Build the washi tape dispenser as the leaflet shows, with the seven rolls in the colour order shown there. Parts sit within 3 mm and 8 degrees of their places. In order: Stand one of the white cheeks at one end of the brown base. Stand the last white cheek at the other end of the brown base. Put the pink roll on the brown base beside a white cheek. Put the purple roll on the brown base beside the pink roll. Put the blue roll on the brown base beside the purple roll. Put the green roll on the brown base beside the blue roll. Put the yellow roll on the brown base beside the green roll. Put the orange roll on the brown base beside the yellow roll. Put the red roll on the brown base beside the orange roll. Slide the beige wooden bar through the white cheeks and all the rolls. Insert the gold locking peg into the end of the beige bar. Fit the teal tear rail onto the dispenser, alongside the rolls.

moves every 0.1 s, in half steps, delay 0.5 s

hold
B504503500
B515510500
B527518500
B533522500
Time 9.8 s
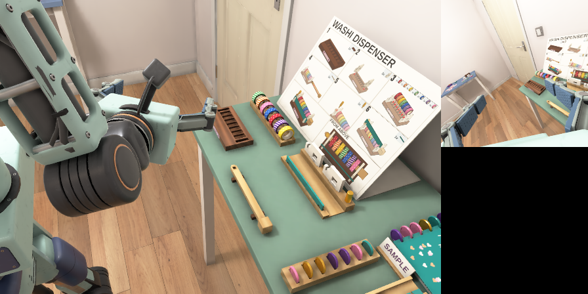C542 R476584373510532594598515485138e433484327

B530521500
B520514500
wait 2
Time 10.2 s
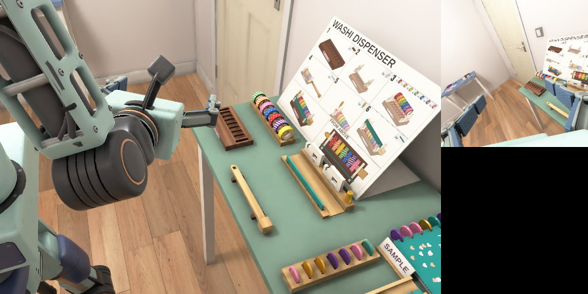C542 R478584376510532594598514485138e434484330

hold
hold
hold
hold
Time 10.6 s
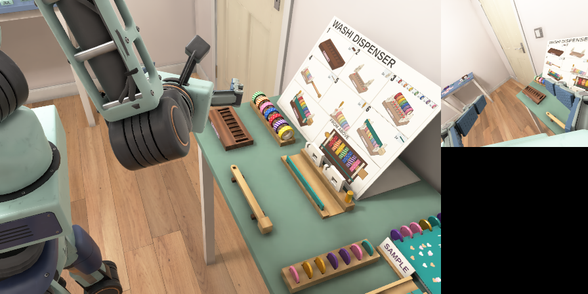C542 R487584388510532594598515485138e443484342

hold
R500502500500498500500
R498506501497494503500
R497512503494488507500
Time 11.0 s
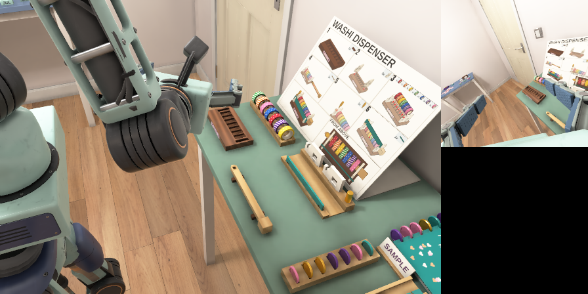C542 R486584387510532594598515485138e443484342

R495518505491480510500
R493528502488474513500
R494536500481468515500
R497544497474464518500
R502550492470460518500
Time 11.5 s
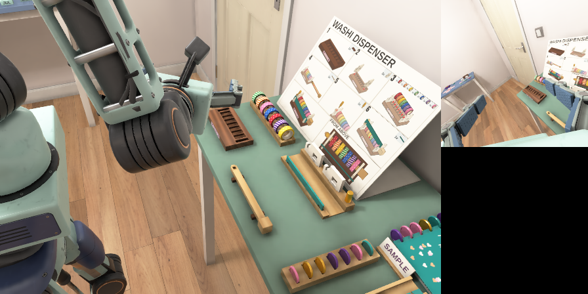C542 R486584387508533594598515487138e444484342

R510556488464458517500
R521562483457456513500
R535564481450456509500
R554566480443458503500
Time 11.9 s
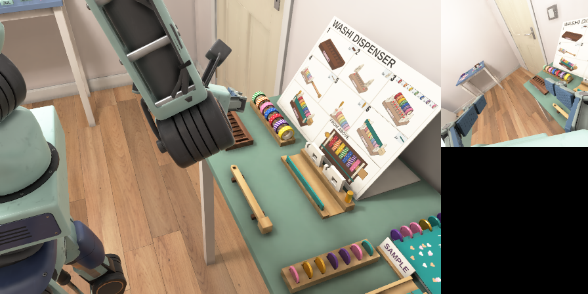C542 R485590388486541590597524503138e451487343

R571564483441462494500e551544560
R588560492441466487500e545548563
R603554504442468477500e540550572
R615546520444472470500e532550578
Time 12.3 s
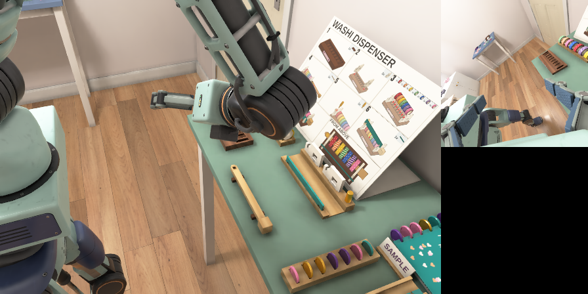C542 R488604385451561562586543526138e467496352

R621536535448476462500e523552579
R623528550454478458500e515554579
R617518564461482454500e507550577
R606508572469484454500e499544570
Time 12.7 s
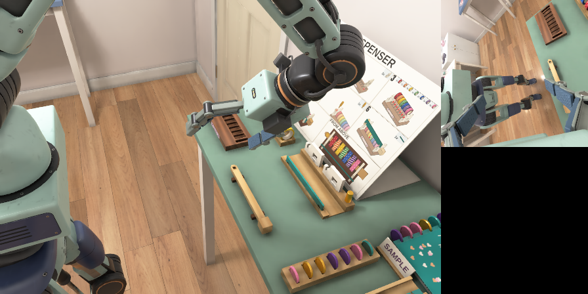C542 R502616382442579521580552529138e476504362

R595500577478486454500e498542566
R582494577483490458500e492538558
R567492571488492461500e490532549
R553490563491492466500e488524540
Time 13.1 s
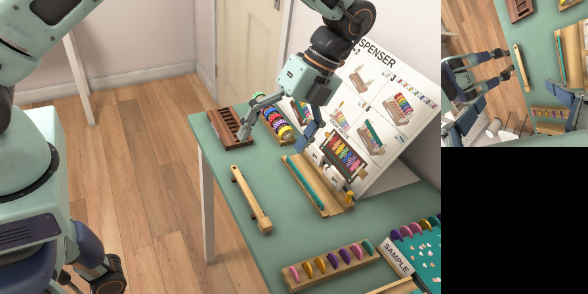C542 R531625390467591473588540526138e483520383

R538490550494494476500e489518530
R525492536497496482500e492512521
R513496518499498489500
R505498505
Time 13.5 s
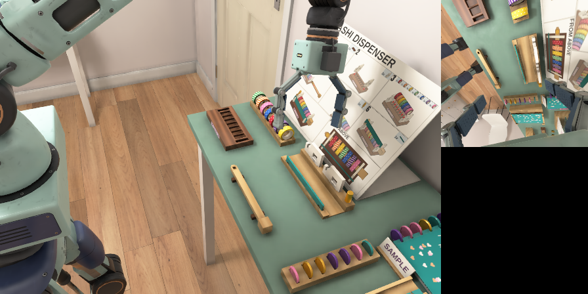C542 R549625405495590457594518529138e482528393

hold
hold
R500502500500500500460
R500516500500500500460
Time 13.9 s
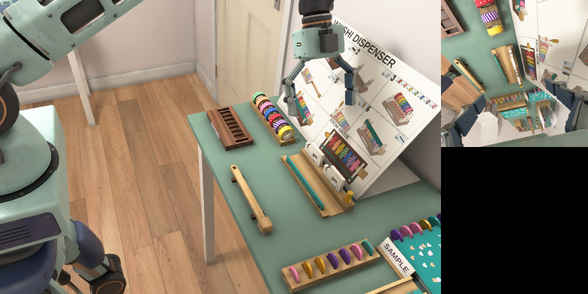C542 R558623417515587452595501532138e480533401

R502530499500500500460
R502538499500500500460
R502540499500500500460
R501542498502500501460
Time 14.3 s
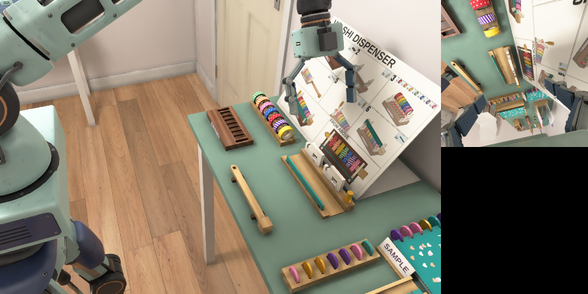C542 R559623417516587453595500532138e480533401

R501544496502498501460
R503540497500498500460
R502540499500500500469
R502536501
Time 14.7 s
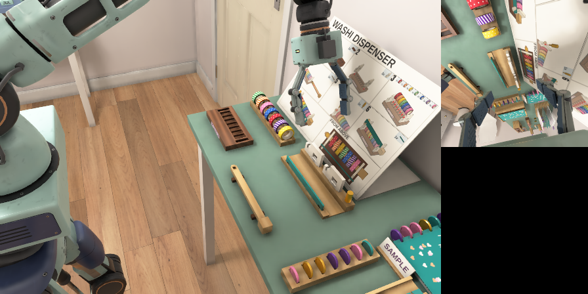C542 R559629417516586452595500532094e482537402

R501530498
R501518498
hold
hold
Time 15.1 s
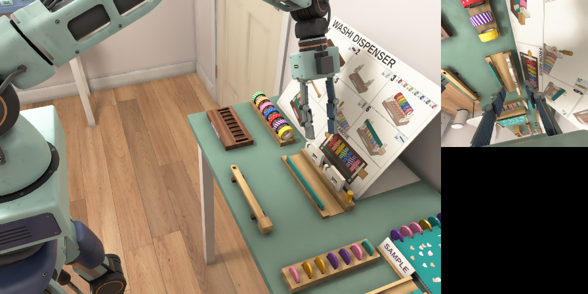C542 R559637416516587453594500533043e483540403

hold
R500516500
R498532499
R498538499
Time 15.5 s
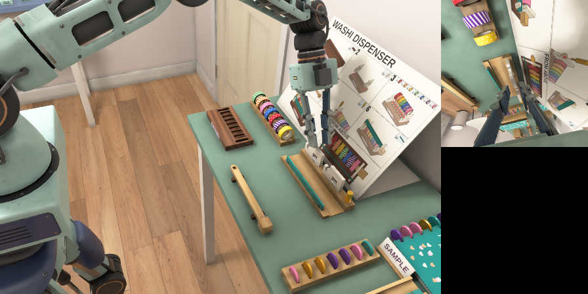C542 R560643416516587453595500533026e484544403

R500532500
R500530500
R502522501
R500514500
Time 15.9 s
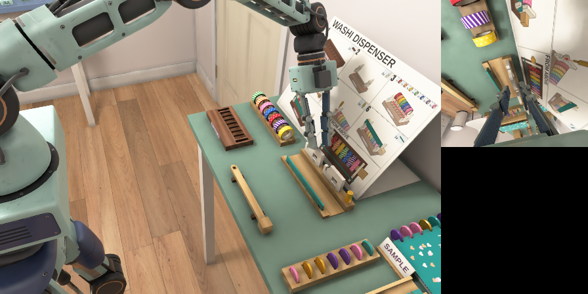C542 R559647416516587453595500533026e484546404

hold
hold
R500498500500498500474
hold
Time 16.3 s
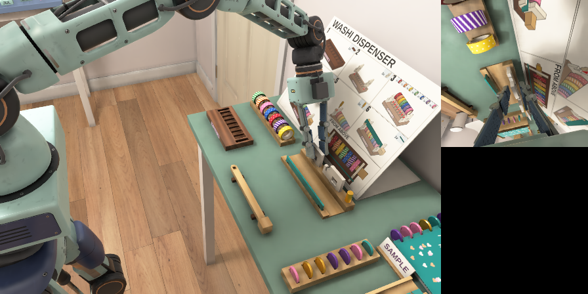C542 R560653416516587453595500533026e485551404

hold
hold
hold
hold
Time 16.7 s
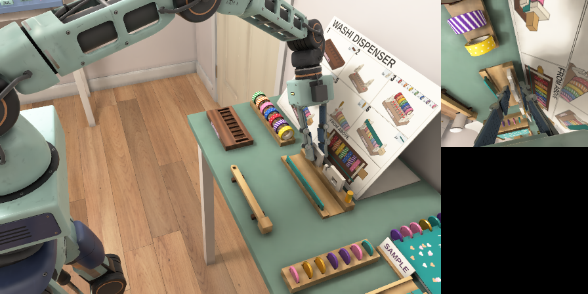C542 R559654416516587453594500533026e485551404

hold
hold
R500482500
R500462500
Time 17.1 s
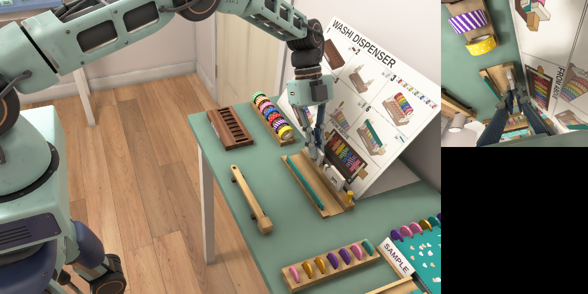C542 R559654416517587453594500534008e485551404

R499442502500492500500
R497438503500482500500e485434487
R483450516500474500500e477430492
R467470530500468500500e469434499
R454486543500462500500
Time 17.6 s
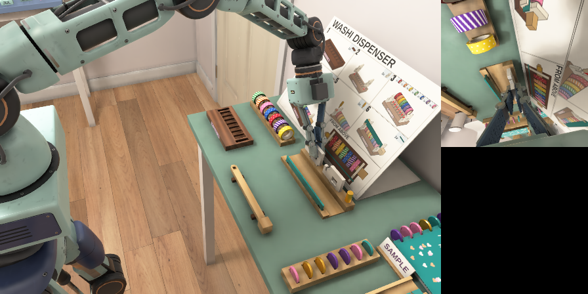C542 R560651416517587453594500534007e485550404

R449496546500462500500
R447498547500464500500
R446498549499464502500
R446498549499464502500
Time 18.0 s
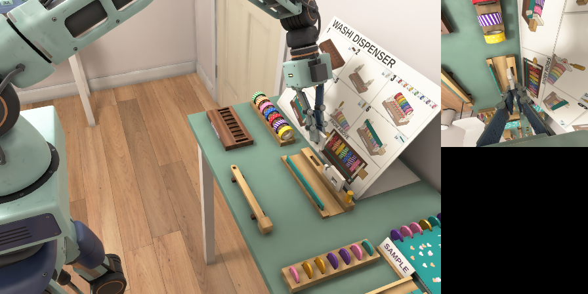C542 R557640418524587457588500547007e481537402

R447500547500464500500
R447498547500464500500
R447498547499464502500
R447502547499464502500
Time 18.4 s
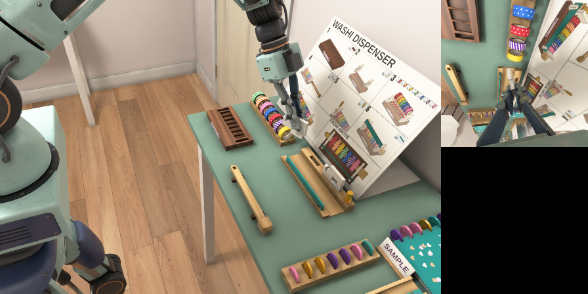C542 R546639428535587465571499570007e472525405

R447504547502464501500e474480505
R446506549502462501500e474484505
R449510548500462500500e475488507
R448514545500464500500
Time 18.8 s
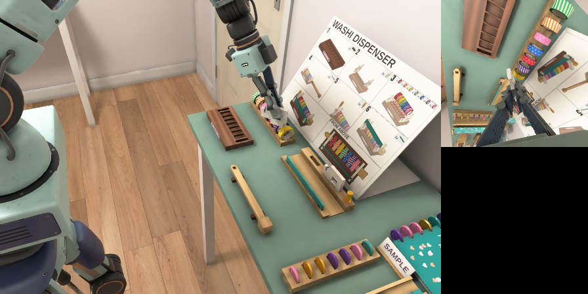C542 R533638440544587477546500589007e462516407

R447514547500464500500
R448516545500464500500
R449518546500464500500
R449520546502464501500
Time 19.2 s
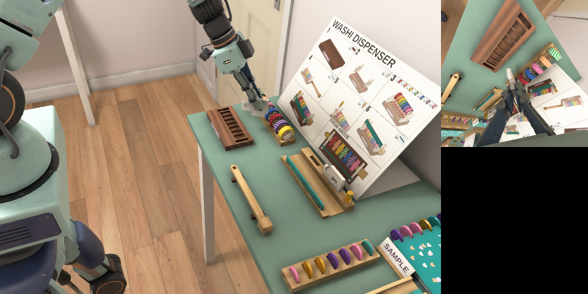C542 R523640450548587489522500597007e458513408

R450520544501464502500
R459516536500470500500
R470510525500480500500
R484506514500488500500
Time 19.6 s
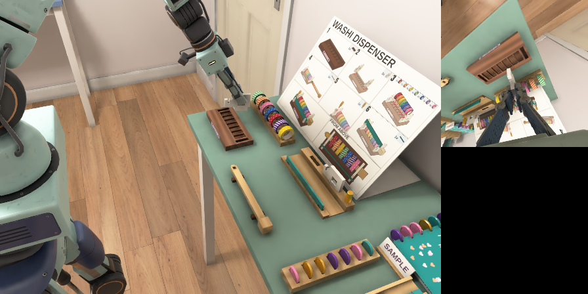C542 R512643460550587502495500600007e452512412

hold
hold
R500498500
hold
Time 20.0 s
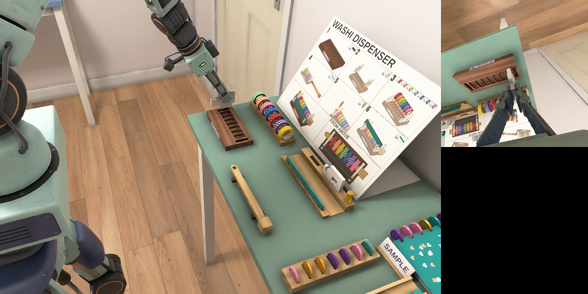C542 R502647469547587514471500596007e446513415

hold
R501510502498500501500
R503518505
R503520503498500501500
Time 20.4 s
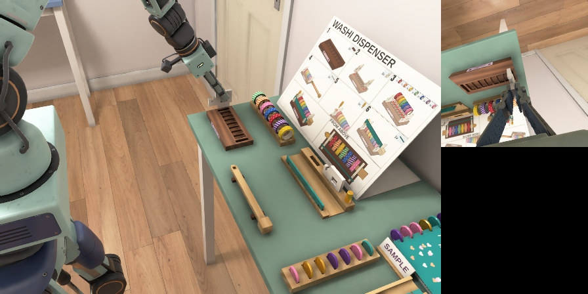C542 R501647470547587516468500595007e445513416

R500516500
R500512500e505510504
R500512500e503508505
R500514500e502510507
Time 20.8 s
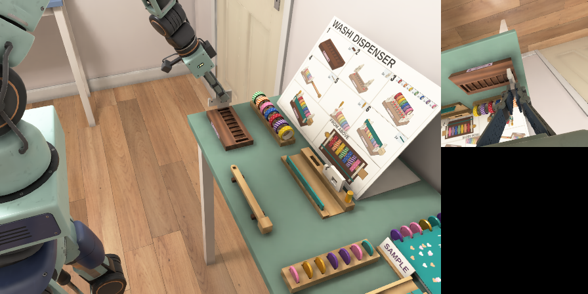C542 R501649470546587515468501595007e447514417

R500514500
hold
hold
R500504500500500500517
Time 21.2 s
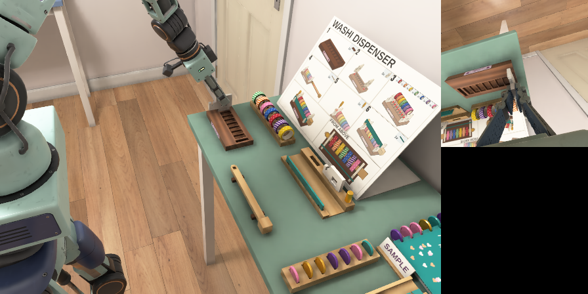C542 R501652470546588514468501595007e447516418

hold
hold
hold
hold
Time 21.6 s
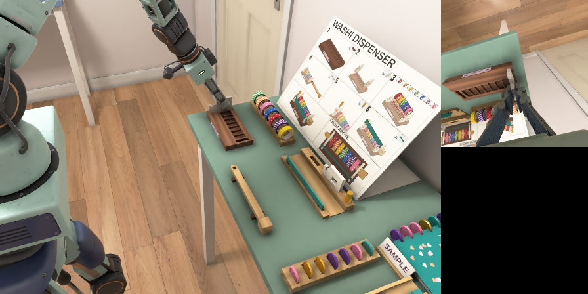C542 R501654470546587515468501595007e447518419

hold
R500482500
R501462498500502500500
R509448492500514500500
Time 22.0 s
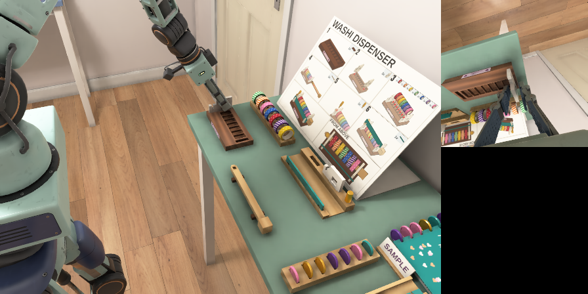C542 R501654470546587515468501595025e447518419

R518448480500526500500
R533464464500532500500
R546484447500536500500
R555496439500538500500
R557496437500538500500
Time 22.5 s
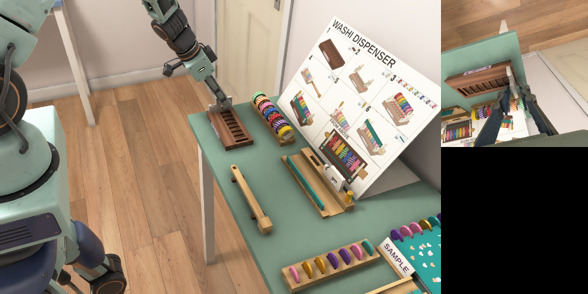C542 R501650470547587515468501595025e447515417

R558496435498536499500
R558496435498536499500
R558496435500536500500e535508481
R558496435500536500500e537510479
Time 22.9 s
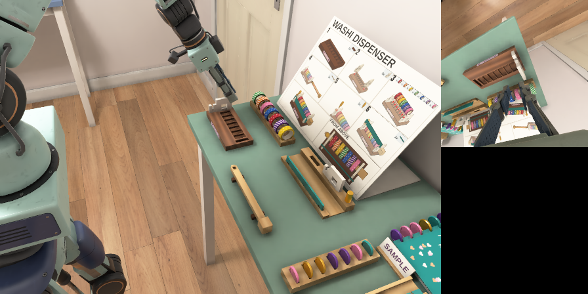C542 R509642461549587502494501600025e451512411

R558496435500536500500e534512483
R558496435501536498500e533514487
R558498435501536498500
R558500435500536500500
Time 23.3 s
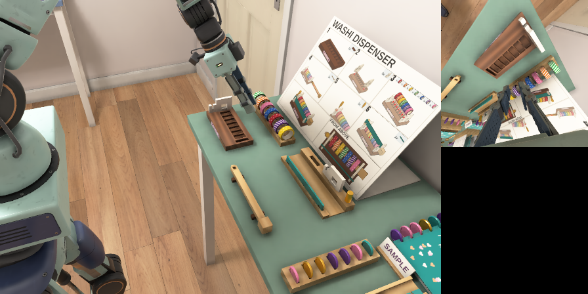C542 R522641447547587488522501597025e458513408

R558500435498536499500
R555502437498536499500
R556504435501538498500
R556506435501536498500
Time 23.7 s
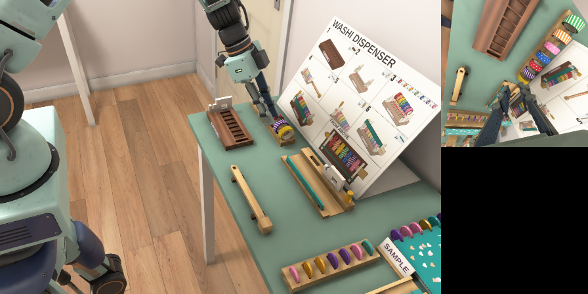C542 R533641434543587477545501589025e463515405

R558508435500536500500
R557508437500536500500
R555506439500534500500e543546475
R549506443501532498500e541546474
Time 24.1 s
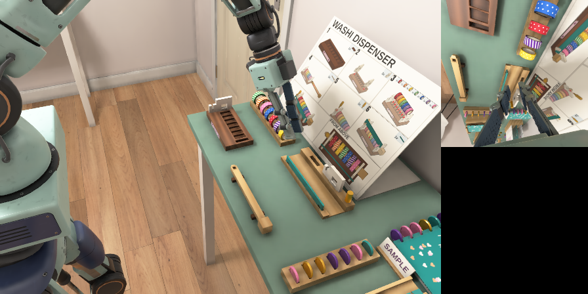C542 R547641418534587465570501571025e473522401

R537506457501524498500
R527504470499516498500
R515500485498508499500
hold
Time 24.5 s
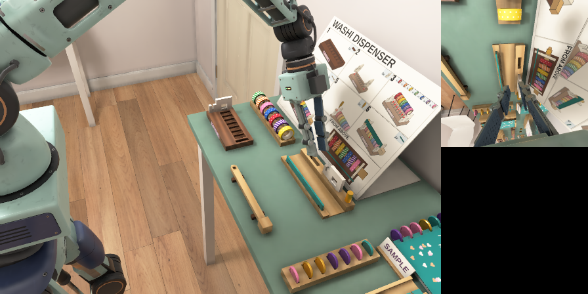C542 R558642406525587458586501552025e480529398

R500500500501500498500
R500500500
R502500501500500500500
hold
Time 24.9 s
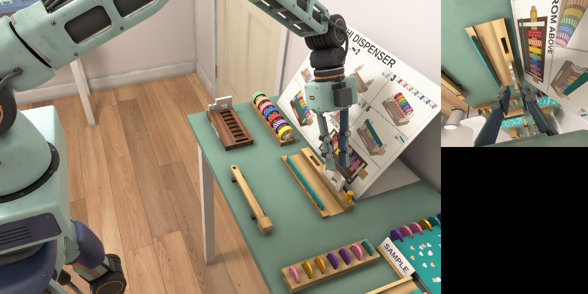C542 R567643395516587453594500533025e488538393

hold
R499516502
R499532502
R500538500
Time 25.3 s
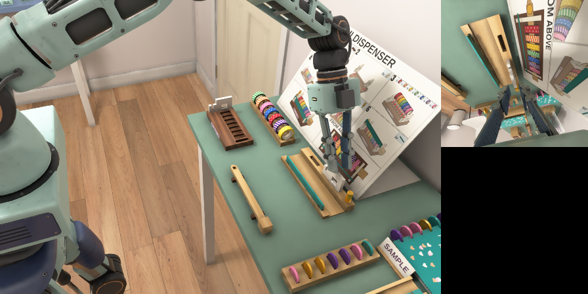C542 R567643395516587453594500533025e488538393

R500534500
R500530500501500498500
R500524500
R500514500
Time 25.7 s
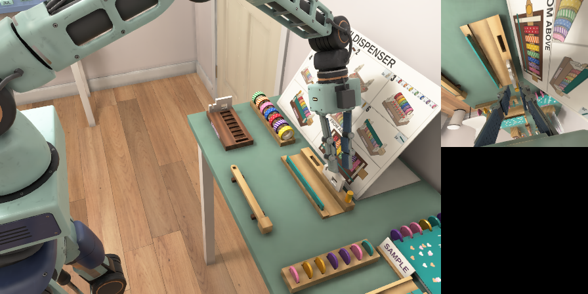C542 R567644395516587453594500533025e488539393

R500504500
hold
R500498500500500500476
hold
